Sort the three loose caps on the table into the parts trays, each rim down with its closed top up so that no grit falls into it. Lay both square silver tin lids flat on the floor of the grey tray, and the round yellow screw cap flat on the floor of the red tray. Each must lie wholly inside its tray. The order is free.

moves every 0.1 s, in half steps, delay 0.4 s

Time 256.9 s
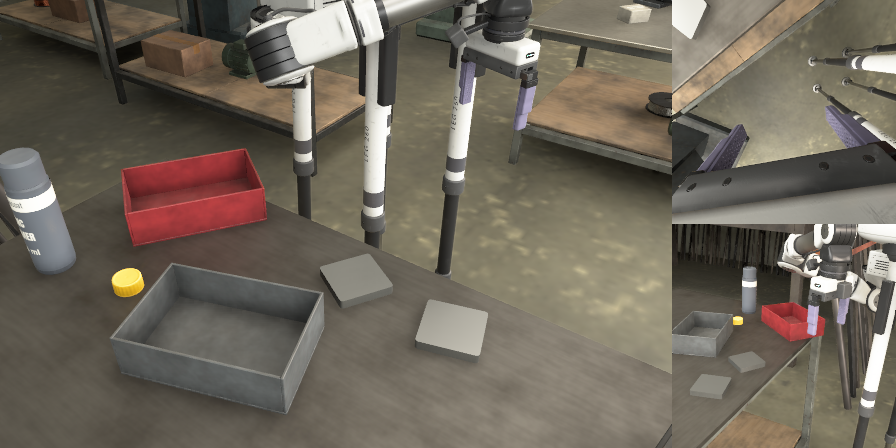C536 R564607476501600500443501582110e478578471

hold
R496506484500506500500
R487514459500514500500
R479524428500522500500
R472532407500528500500
R469536397500532502500
R466536393500534502500
R466536395500534500500
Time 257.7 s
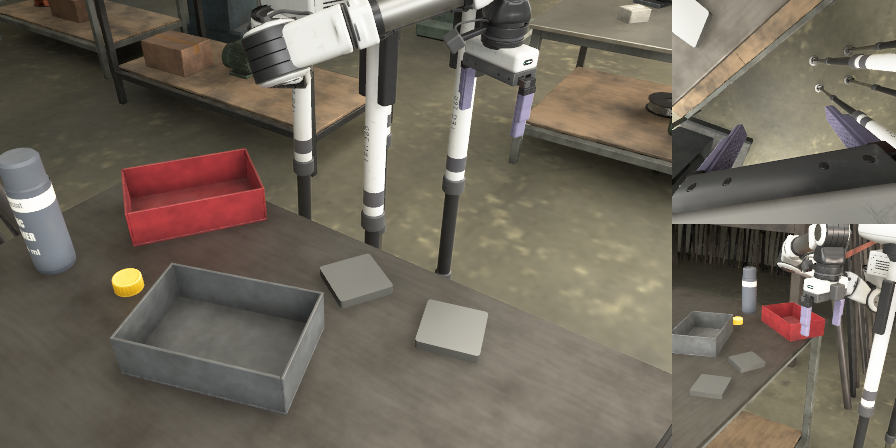C536 R562608471501600500448500586110e477579471

R466536393498534500500
R468536393498534500500
R468536393498534500500
R468538395498534500500
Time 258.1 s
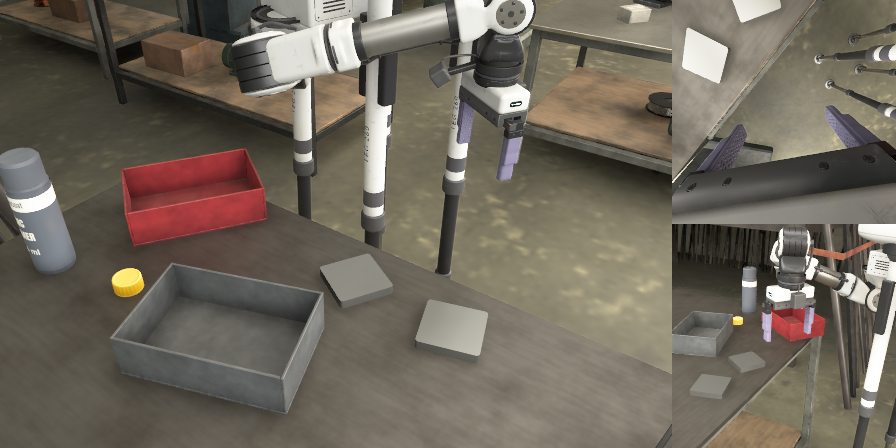C536 R556615450500600501469499595110e472582470

R469542397500534500500
R472554405500532500500
R475568413498532500500
R481580430498532500500
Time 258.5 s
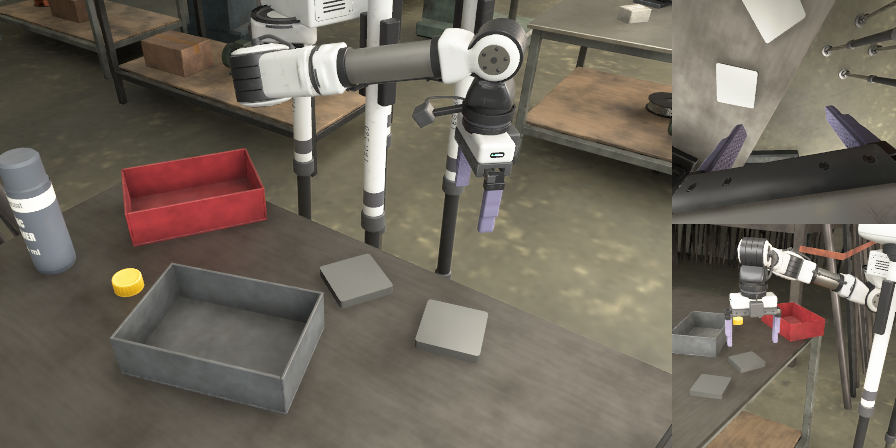C536 R549623429500600500493500600110e471586468

R485588449498532500500
R494584471498526500500
R498570486498518500500
R499544496498510500500
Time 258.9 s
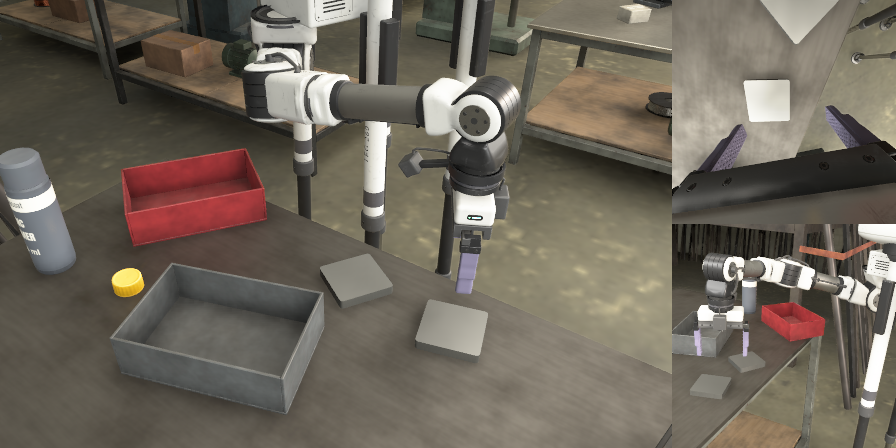C536 R544635410500600501516499599110e475592467

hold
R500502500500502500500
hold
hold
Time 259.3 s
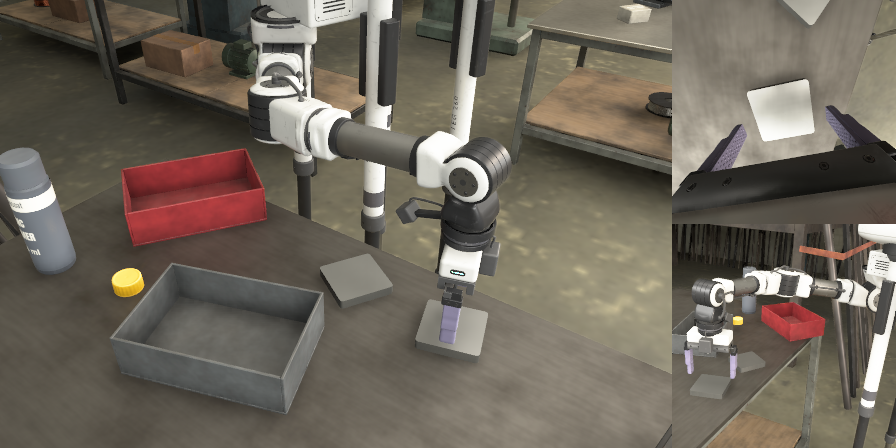C536 R542650404500600500532500595110e477600465

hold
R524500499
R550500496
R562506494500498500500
